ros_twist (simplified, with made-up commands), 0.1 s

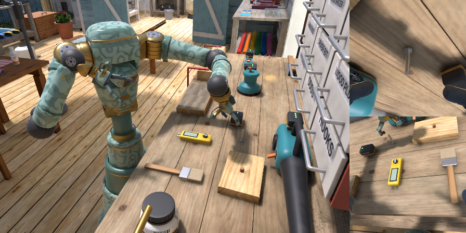R 307 -46 261, 37 73 -58, 76 -59 -27, 83, tips 0 -50 96, 0 49 97. L 435 289 112, 1 43 -90, -100 1 0, 50, tips 0 31 85, 0 -30 86. Camera 1027 -237 607, -76 38 -52, 46 89 -2

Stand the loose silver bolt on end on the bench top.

right_twist: {linear: {x: 0.000, y: 0.000, z: 0.000}, angular: {x: 0.00, y: 0.00, z: 0.00}}
right_gripper: {position: 0.083}
right_thumb: {thumb_x: 0.000, thumb_y: 0.000, thumb_z: 0.000}
right_index: {index_x: 0.000, index_y: 0.000, index_z: 0.000}
left_twist: {linear: {x: -0.002, y: -0.002, z: 0.008}, angular: {x: -0.10, y: -0.01, z: 0.00}}
left_gripper: {position: 0.050}
left_thumb: {thumb_x: 0.000, thumb_y: 0.000, thumb_z: 0.000}
left_index: {index_x: 0.000, index_y: 0.000, index_z: 0.000}
